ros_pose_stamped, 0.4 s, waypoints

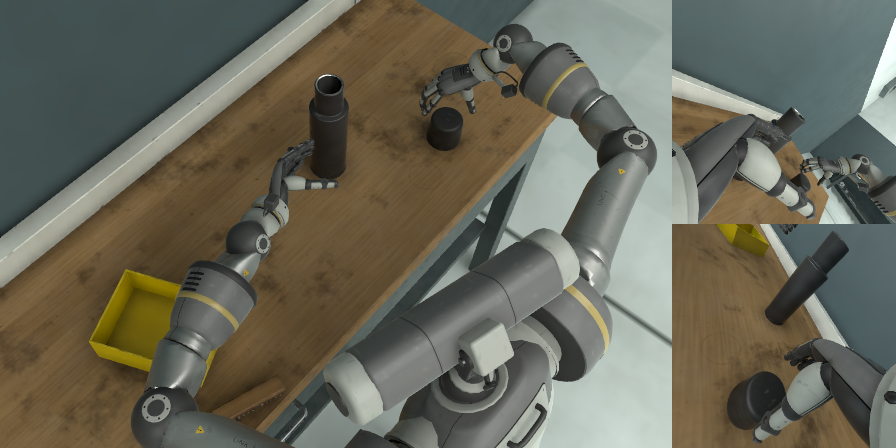R 589 -546 96, 0 0 -100, 74 67 0, 81, tips 13 -10 103, 18 89 104, 3 90 105, -11 90 102, -24 88 86. L 632 -195 227, -39 -92 -7, -92 39 6, 81, tips 13 10 103, 18 -89 104, 3 -90 105, -11 -90 102, -24 -88 86. Camera 120 377 1288, 33 -40 -85, -75 -66 2
right_pose: {position: {x: 0.5890, y: -0.5456, z: 0.0965}, orientation: {x: -0.408, y: -0.913, z: -0.001, w: 0.001}}
right_gripper: {position: 0.0806}
right_thumb: {thumb_x: 0.0126, thumb_y: -0.0104, thumb_z: 0.1033}
right_index: {index_x: 0.0177, index_y: 0.0890, index_z: 0.1043}
right_middle: {middle_x: 0.0033, middle_y: 0.0896, middle_z: 0.1053}
right_ring: {ring_x: -0.0105, ring_y: 0.0899, ring_z: 0.1022}
right_little: {little_x: -0.0237, little_y: 0.0879, little_z: 0.0858}
left_pose: {position: {x: 0.6323, y: -0.1953, z: 0.2270}, orientation: {x: 0.420, y: -0.598, z: 0.358, w: 0.581}}
left_gripper: {position: 0.0806}
left_thumb: {thumb_x: 0.0126, thumb_y: 0.0103, thumb_z: 0.1033}
left_index: {index_x: 0.0177, index_y: -0.0890, index_z: 0.1043}
left_middle: {middle_x: 0.0033, middle_y: -0.0895, middle_z: 0.1053}
left_ring: {ring_x: -0.0105, ring_y: -0.0901, ring_z: 0.1021}
left_little: {little_x: -0.0236, little_y: -0.0879, little_z: 0.0857}

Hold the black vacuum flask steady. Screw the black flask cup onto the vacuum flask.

right_pose: {position: {x: 0.5889, y: -0.5457, z: 0.0970}, orientation: {x: -0.408, y: -0.913, z: -0.001, w: 0.001}}
right_thumb: {thumb_x: 0.0125, thumb_y: -0.0103, thumb_z: 0.1033}
left_pose: {position: {x: 0.6959, y: -0.2054, z: 0.1933}, orientation: {x: 0.500, y: -0.567, z: 0.411, w: 0.510}}
